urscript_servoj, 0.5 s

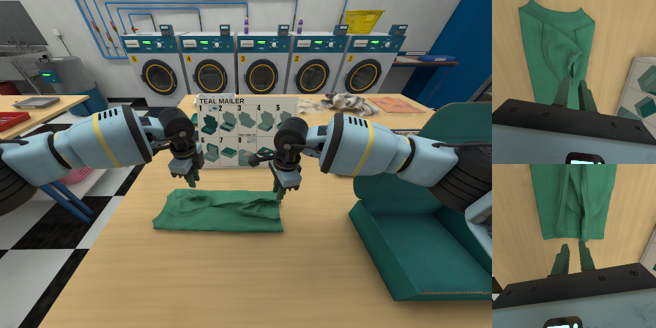R joints 113 27 -91 94 -91 87 -36, 515 -103 98, -1 2 -100, 97 23 0, 19. L joints 115 33 -92 89 -92 87 -46, 557 171 108, 3 1 -100, 98 -21 3, 18. Torso joints 419. Base. Head 0 42. Camera 191 0 513, 74 0 -67, 0 -100 0
servoj([1.9780, 0.4747, -1.5963, 1.6459, -1.5936, 1.5172, -0.6262]) # right
rq_move(211) # right
servoj([2.0055, 0.5737, -1.6043, 1.5602, -1.6133, 1.5262, -0.7952]) # left
rq_move(212) # left
set_torso([0.419])
set_base([0.000, 0.000, 0.0000])
set_head([-0.0015, 0.7336])

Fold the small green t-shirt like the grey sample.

servoj([1.9799, 0.4482, -1.6095, 1.5300, -1.5715, 1.4996, -0.9644]) # right
rq_move(204) # right
servoj([2.0077, 0.5937, -1.6103, 1.7523, -1.6455, 1.5219, -0.8444]) # left
rq_move(203) # left
